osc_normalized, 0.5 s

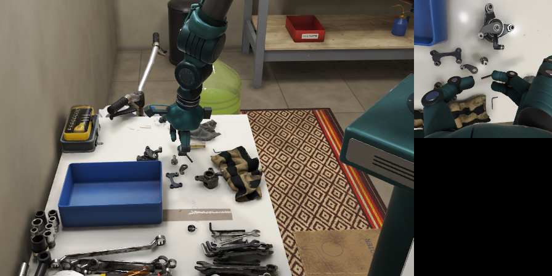R 624 152 69, 21 2 -98, 79 -59 16, 26, tips 0 -23 128, 35 99 132, 12 21 131, -12 21 131, -35 99 132. Camera -142 942 824, 54 -64 -55, -76 -65 2

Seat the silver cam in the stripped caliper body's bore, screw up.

[0.093, 0.003, -0.304, -0.081, 0.195, -0.012, 0.59, 0.000, 0.000, 0.000, 0.000, 0.000, 0.000, 0.000, 0.000, 0.000, 0.000, 0.000, 0.000, 0.000, 0.000, 0.000]
